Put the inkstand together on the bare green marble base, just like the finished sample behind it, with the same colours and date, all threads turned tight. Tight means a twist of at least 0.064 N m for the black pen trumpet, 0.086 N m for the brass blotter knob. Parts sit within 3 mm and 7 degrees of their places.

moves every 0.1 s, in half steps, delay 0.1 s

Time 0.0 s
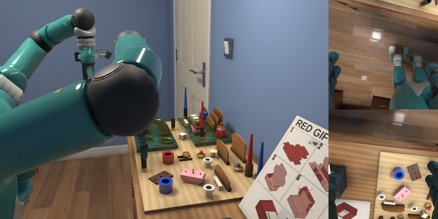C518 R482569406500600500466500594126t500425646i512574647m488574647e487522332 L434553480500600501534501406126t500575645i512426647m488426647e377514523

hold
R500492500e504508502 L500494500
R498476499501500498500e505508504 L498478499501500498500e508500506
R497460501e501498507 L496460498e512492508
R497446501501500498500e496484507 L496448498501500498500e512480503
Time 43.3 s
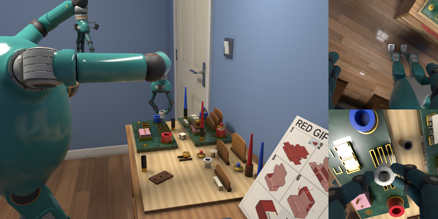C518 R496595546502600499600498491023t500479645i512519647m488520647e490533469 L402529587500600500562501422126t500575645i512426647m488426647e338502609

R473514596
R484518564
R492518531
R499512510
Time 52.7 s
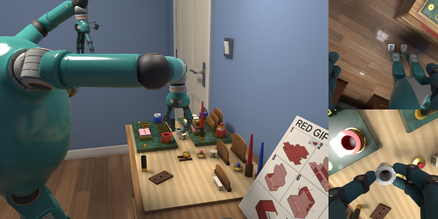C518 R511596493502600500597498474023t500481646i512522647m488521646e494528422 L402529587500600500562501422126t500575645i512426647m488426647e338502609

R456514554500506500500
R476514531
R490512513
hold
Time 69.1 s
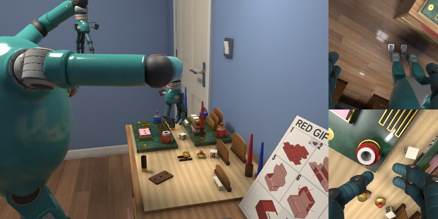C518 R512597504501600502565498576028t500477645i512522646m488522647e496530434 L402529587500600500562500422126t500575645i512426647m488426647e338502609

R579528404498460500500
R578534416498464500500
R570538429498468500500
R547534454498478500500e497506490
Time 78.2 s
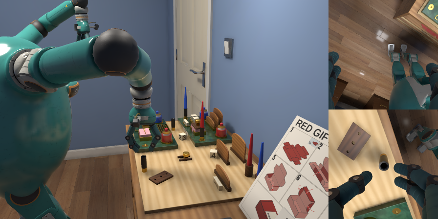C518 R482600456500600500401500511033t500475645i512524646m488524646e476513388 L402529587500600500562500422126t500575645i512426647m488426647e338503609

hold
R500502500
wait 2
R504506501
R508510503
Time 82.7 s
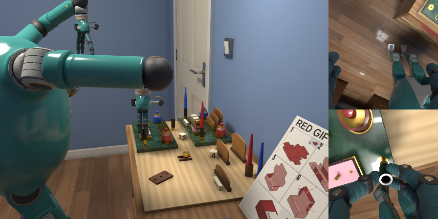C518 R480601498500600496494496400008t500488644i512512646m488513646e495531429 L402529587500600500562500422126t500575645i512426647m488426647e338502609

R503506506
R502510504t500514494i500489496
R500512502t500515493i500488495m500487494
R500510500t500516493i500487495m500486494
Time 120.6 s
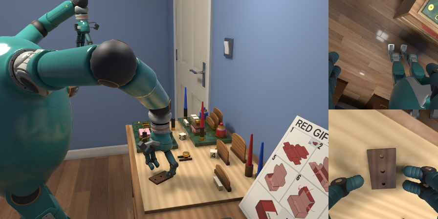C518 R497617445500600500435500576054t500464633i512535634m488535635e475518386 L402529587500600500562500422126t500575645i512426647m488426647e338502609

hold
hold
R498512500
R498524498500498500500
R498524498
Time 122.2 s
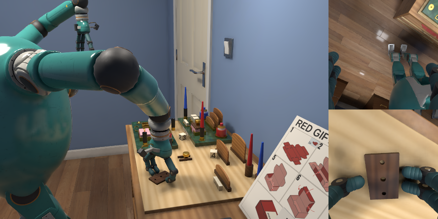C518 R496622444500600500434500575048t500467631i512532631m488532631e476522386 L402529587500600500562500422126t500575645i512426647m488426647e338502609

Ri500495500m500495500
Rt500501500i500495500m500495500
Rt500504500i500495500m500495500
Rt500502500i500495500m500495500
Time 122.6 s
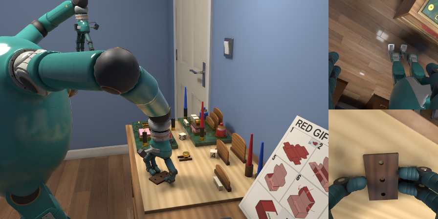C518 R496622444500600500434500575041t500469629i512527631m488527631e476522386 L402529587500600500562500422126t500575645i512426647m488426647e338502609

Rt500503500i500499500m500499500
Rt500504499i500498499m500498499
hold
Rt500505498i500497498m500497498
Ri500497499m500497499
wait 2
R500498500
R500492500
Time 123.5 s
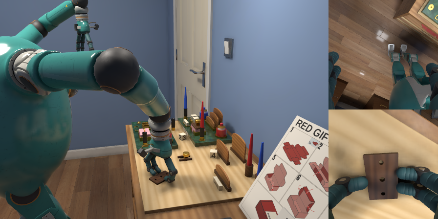C518 R496622444500600500434500575037t500471629i512525630m488525630e476522386 L402529587500600500562500422126t500575645i512426647m488426647e338502609

R500486500
R500482500
R497478506500498500500
R494474519500492500500
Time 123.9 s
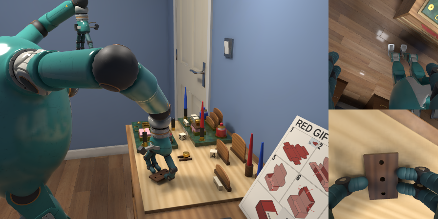C518 R496619445500600500434500575037t500471629i512525630m488525630e476520386 L402529587500600500562500422126t500575645i512426647m488426647e338502609

R487464546500482500500
R481456575500470500500e526516529
R475454596500460500500e538528548
R473456608500456500500e549538569
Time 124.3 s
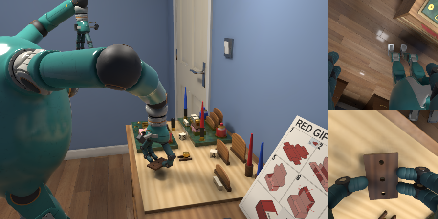C518 R494612454500600500425500566037t500471629i512525630m488525630e478521389 L402529587500600500562500422126t500575645i512426647m488426647e338502609

R470458615500454500500
R470462615498454500500
R474464614500454500500
R470476615500454500500
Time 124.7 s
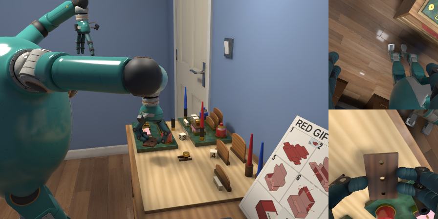C518 R487602479500600500407500537037t500471629i512525630m488525630e489530406 L402529587500600500563500422126t500575645i512426647m488426647e338503609

R468490617500452500500
R470500619502452500500e515526623
R473512608502458500500
R477520591502464498500
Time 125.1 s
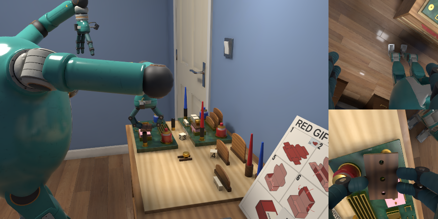C518 R481600505500600500400500501037t500471629i512525630m488525630e495537432 L402529587499600500562501422126t500575645i512426647m488426647e338502609

R483528559500476500500
R492522531502488500500
R497514510502496500500
hold
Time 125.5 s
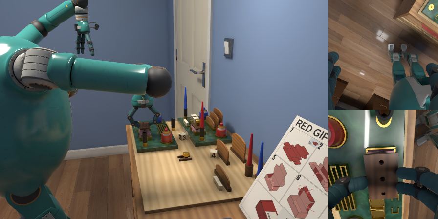C518 R477604519500600500402500482037t500471629i512525630m488525630e494541447 L402529587500600500562500422126t500575645i512426647m488426647e338502609

hold
hold
R502502500500500502500
R504508500499500504500
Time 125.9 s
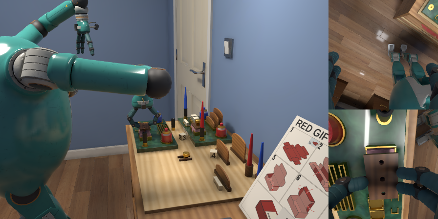C518 R477605519500600500402500482037t500471629i512525630m488525630e494542447 L402529587500600500562500422126t500575645i512426647m488426647e338502609

R504512500499500504500
R500512500
hold
R500502500
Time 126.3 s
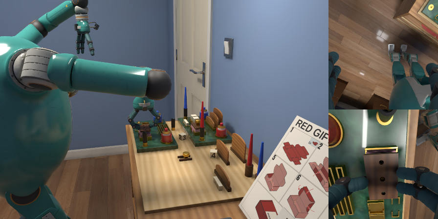C518 R477607519498600499402498482037t500471629i512525630m488525630e494543447 L402529587500600500562500422126t500575645i512426647m488426647e338502609

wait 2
R500506500
R500510500
R500510500
R500510500
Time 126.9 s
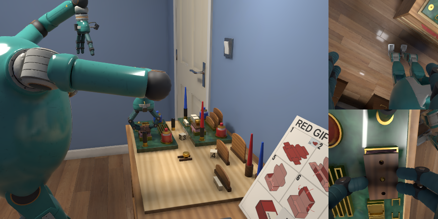C518 R478608519498600499402498482037t500471629i512525630m488525630e494544447 L402529587500600500562500422126t500575645i512426647m488426647e338502609

R500508500
R500506500
hold
hold
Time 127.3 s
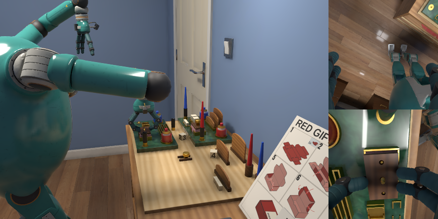C518 R478610519498600499402498482037t500471629i512525630m488525630e494544447 L402529587500600500562500422126t500575645i512426647m488426647e338502609

Rt500503499m500498499
Rt500501500i500499500m500499500
Rt500499500i500501500m500501500
Rt500498500i500503500m500503500
Rt500496500i500504500m500504500
Rt500495501i500505500m500505500
Rt500495502i500507503m500507503
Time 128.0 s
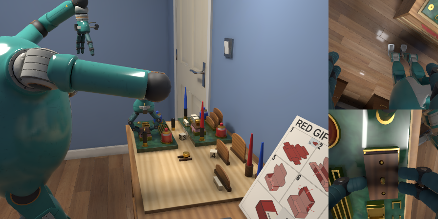C518 R478610519498600499402498482043t500469629i512528631m488528631e494544447 L402529587500600500562500422126t500575645i512426647m488426647e338502609

Rt500497502
Rt500498502
hold
Rt500500501
hold
R500498500
R500490500
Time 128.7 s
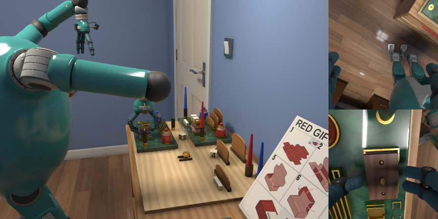C518 R478610519498600499402498482053t500465633i512534633m488534633e494544447 L402529587500600500562500422126t500575645i512426647m488426647e338502609

R500482500
R500474500
R500470500
R500480500
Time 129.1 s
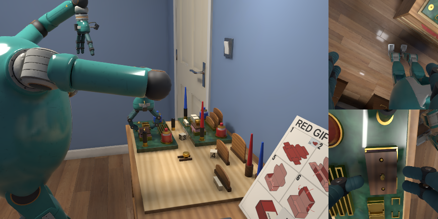C518 R478607519498600499402498482052t500465633i512534633m488534633e494543447 L402529587500600500562500422126t500575645i512426647m488426647e338502609

hold
R500500500
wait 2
Rt500495505i500505505m500505505
Rt500483512i500518512m500518512
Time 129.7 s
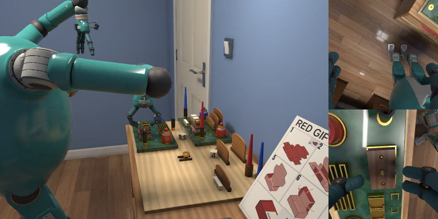C518 R478604519498600499402498482052t500465633i512534633m488534633e494541447 L402529587500600500562500422126t500575645i512426647m488426647e338502609

Rt500469513i500528513m500528513
Rt500467508i500532508m500532508
Ri500520503m500520503
Rt500488499i500512500m500512500
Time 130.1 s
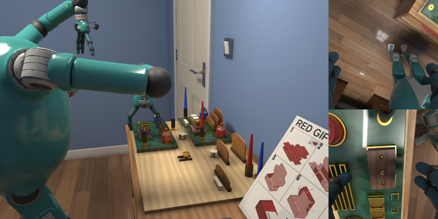C518 R478604519498600499402498482107t500437646i512561647m488561647e494541447 L402529587500600500562500422126t500575645i512426647m488426647e338502609

Ri500505500m500505500
hold
hold
R500494498t500505500i500496500m500496500
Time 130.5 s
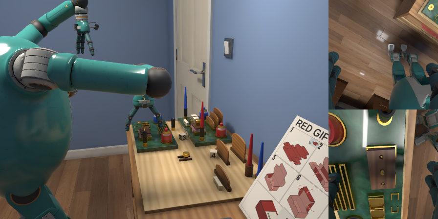C518 R478604519498600499402498482126t500425645i512574647m488574647e494541447 L402529587500600500562500422126t500575645i512426647m488426647e338502609

R503486496t500513500i500488500m500488500
R513480488500498500500
R522478481500494500500t500511500i500490500m500490500
R531480470500492500500t500507500i500490500m500490500
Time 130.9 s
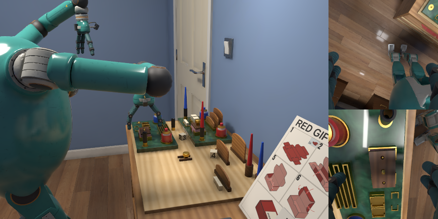C518 R479602518498600499402498481111t500436646i512564647m488564647e495540446 L402529587500600500562500422126t500575645i512426647m488426647e338502609

R538484463500490500500t500505500i500489500m500489500
R541488459500490498500t500505500i500489500m500489500
R541488459500490498500t500505500i500489500m500489500
R543490458500490500500t500507500i500489500m500489500
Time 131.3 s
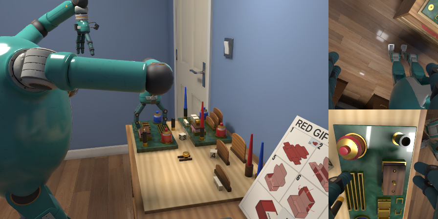C518 R486598510499600499403498474092t500443646i512552647m488552647e495536437 L402529587500600500562500422126t500575645i512426647m488426647e338502609

R543496458500488500500t500508500i500489500m500489500
R543504458500488500500t500508500i500489500m500489500
R543508458500490500500t500509500i500495500m500495500
R543512458500490500500t500509500i500495500m500495500e495488462
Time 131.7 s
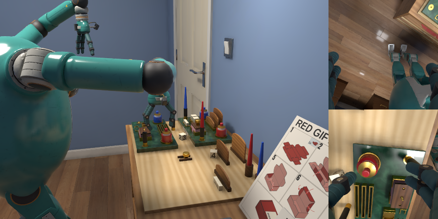C518 R496597501499600499406499466072t500451646i512540647m488540647e495534427 L402529587500600500562500422126t500575645i512426647m488426647e338502609

R543514458500490498500t500509500i500497500m500497500
R541514459500490498500t500504500
R541514459502488500500t500505500
R541516459502488500500t500502499i500498499m500498499
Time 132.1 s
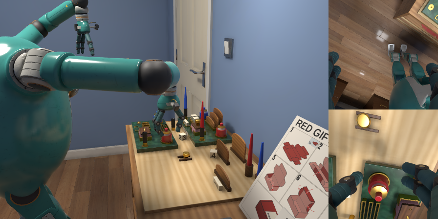C518 R505600492499600499409499459058t500461646i512536647m488536647e493532419 L402529587500600500563500422126t500575645i512426647m488426647e338503609

R544516460500490498500t500506499i500495499m500495499
R544516460500490498500t500501500i500498500m500498500
R540518461500490500500t500501500i500501500m500501500
R532522466500492500500
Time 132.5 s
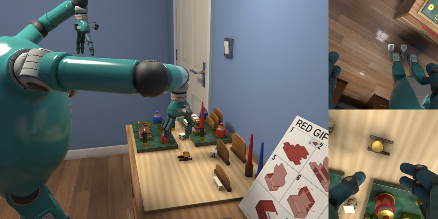C518 R515603483500600500413500451050t500465645i512532646m488532646e492532413 L402529587500600500562500422126t500575645i512426647m488426647e338502609

R525524475502494498500
R514522486
R505518495500498500500
hold
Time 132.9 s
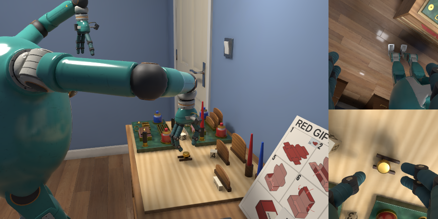C518 R520608477500600500415500447053t500464645i512534647m488534647e491533410 L402529587500600500562500422126t500575645i512426647m488426647e338502609

hold
R500500500
hold
R500502500t500504500i500496500m500496500
R500514502t500505500i500495500m500495500
R502528504
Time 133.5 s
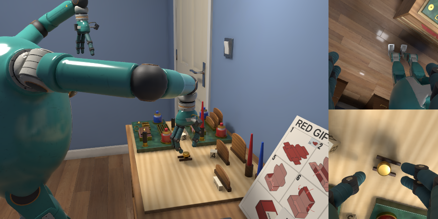C518 R520609477500600500416500446052t500465645i512534647m488534647e491534411 L402529587500600500562500422126t500575645i512426647m488426647e338502609

R502530502t500505500i500495500m500495500
R500522502t500505500i500495500m500495500
R500514500i500495500m500495500
R500508500t500505500i500495500m500495500
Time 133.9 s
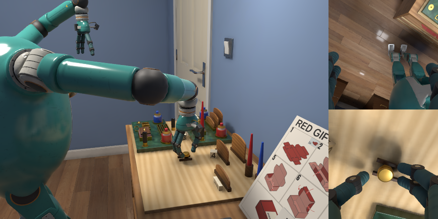C518 R521615477500600500416500446040t500471645i512528647m488528647e491537412 L402529587500600500562500422126t500575645i512426647m488426647e338503609

Rt500504500i500495500m500495500
Rt500504500i500495500m500495500
Rt500504500i500495500m500495500
Rt500504500i500495500m500495500
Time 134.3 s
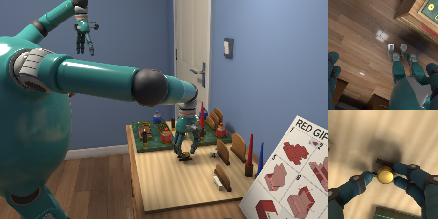C518 R520616477500600500416500446030t500476645i512523647m488523647e491537412 L402529587500600500562500422126t500575645i512426647m488426647e338502609

Rt500504500i500495500m500495500
Rt500504500i500495500m500495500
Rt500504500i500495500m500495500
Rt500502500i500495500m500495500
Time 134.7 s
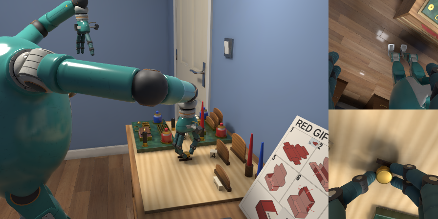C518 R520616477500600500416500446020t500480645i512517647m488517647e491537412 L402529587500600500562500422126t500575645i512426647m488426647e338502609

Ri500499499m500499499
Rt500506498i500496498m500496498
Rt500510496i500494497m500494497
R500494500t500511495i500492497m500493497
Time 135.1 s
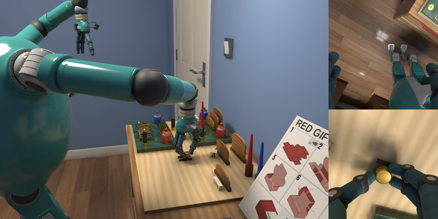C518 R520616477500600500416500446018t500481646i512516647m488516647e491537412 L402529587500600500562500422126t500575645i512426647m488426647e338502609

R500486500t500511496m500492497
R497478504500498500500
R487474512500492500500t500509497
R467460530500480500500
